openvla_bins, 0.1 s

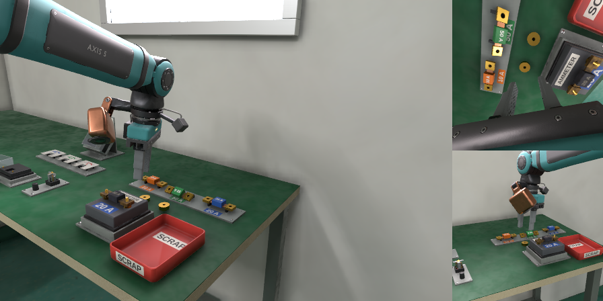R -201 48 719, -17 94 31, -5 31 -95, 38. Camera 359, 4 -95 -31

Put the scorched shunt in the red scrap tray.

124 131 111 131 142 144 89
